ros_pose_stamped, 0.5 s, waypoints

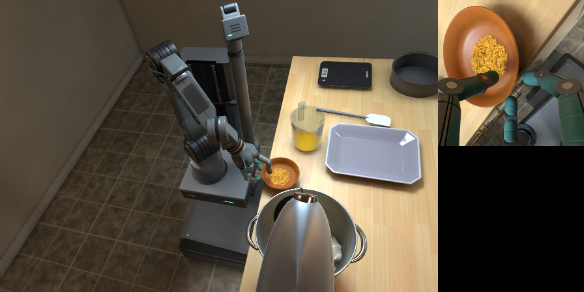R 172 277 30, -2 51 -86, 3 -86 -51, 36, tips 0 -26 146, 23 13 146, -22 13 147. Camera 821 467 1011, -58 -30 -76, -27 95 -16
pose: {position: {x: 0.1717, y: 0.2769, z: 0.0296}, orientation: {x: -0.964, y: -0.017, z: 0.005, w: 0.266}}
gripper: {position: 0.0360}
thumb: {thumb_x: 0.0000, thumb_y: -0.0261, thumb_z: 0.1465}
index: {index_x: 0.0226, index_y: 0.0130, index_z: 0.1465}
middle: {middle_x: -0.0222, middle_y: 0.0131, middle_z: 0.1465}

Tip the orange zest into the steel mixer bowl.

pose: {position: {x: 0.1722, y: 0.2785, z: 0.0256}, orientation: {x: -0.964, y: -0.017, z: 0.004, w: 0.267}}
gripper: {position: 0.0266}
thumb: {thumb_x: 0.0000, thumb_y: -0.0211, thumb_z: 0.1465}
index: {index_x: 0.0186, index_y: 0.0110, index_z: 0.1464}
middle: {middle_x: -0.0182, middle_y: 0.0101, middle_z: 0.1465}
